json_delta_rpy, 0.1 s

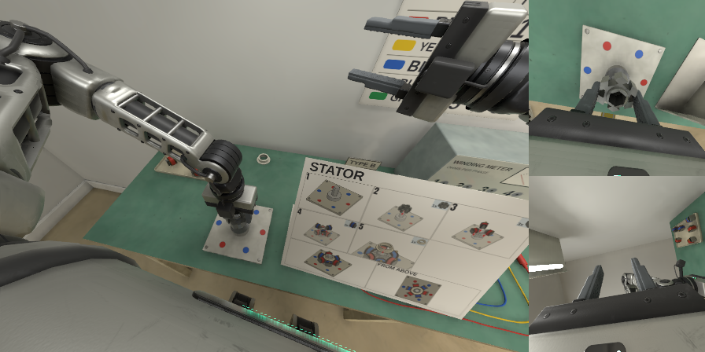R 436 -24 1218, 34 94 0, 0 0 -100, 50. L 293 159 868, 0 -2 -100, 10 -100 2, 56. Base. Head 18 51. Camera 112 23 1303, 60 19 -78, 31 -95 0

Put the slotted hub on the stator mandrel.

{"left": {"position": {"x": 0.0, "y": 0.0, "z": -5.1}, "grip": 0.42}}
